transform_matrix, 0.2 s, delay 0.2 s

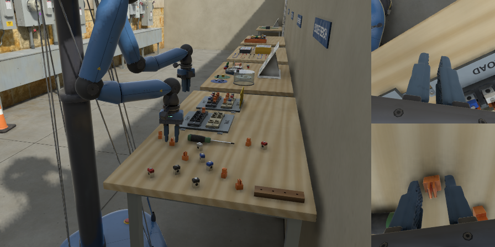R 242 -193 31, 0 0 -100, -90 45 0, 32. L 500 339 97, 0 1 -100, 97 26 0, 14. Base. Camera -138 -1402 564, 32 88 -34, 94 -34 0
right matrix: -0.445 -0.895 0.000 0.242 -0.895 0.445 0.000 -0.193 0.000 0.000 -1.000 0.031; gripper: 0.032
left matrix: -0.256 0.967 0.001 0.500 0.967 0.256 0.007 0.339 0.006 0.003 -1.000 0.097; gripper: 0.014
base: 0.000 0.000 0.000

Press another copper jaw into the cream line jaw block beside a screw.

right matrix: -0.446 -0.895 0.000 0.243 -0.895 0.446 0.000 -0.194 0.000 0.000 -1.000 0.031; gripper: 0.000
left matrix: -0.256 0.967 0.001 0.500 0.967 0.256 0.007 0.339 0.006 0.002 -1.000 0.097
